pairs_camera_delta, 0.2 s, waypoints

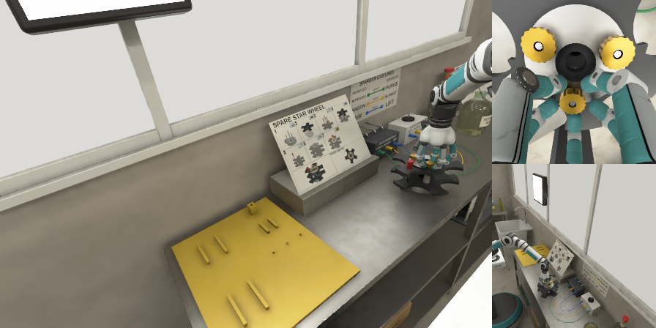R 691 -4 901, 17 87 47, 45 36 -82, 37, tips 0 -26 146, 25 -8 146, 15 21 146, -15 22 147, -25 -9 146. Base. Camera 1489, -16 -86 -48

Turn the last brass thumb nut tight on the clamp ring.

position x=+0 y=+0 z=+0 grip=-6 thumb thumb_x=+0 thumb_y=+4 thumb_z=+0 index index_x=-3 index_y=+0 index_z=+0 middle middle_x=-3 middle_y=-4 middle_z=+0 ring ring_x=+2 ring_y=-4 ring_z=+0 little little_x=+4 little_y=+3 little_z=+0 | base forward=+0 left=+0 turn_left=+0.0
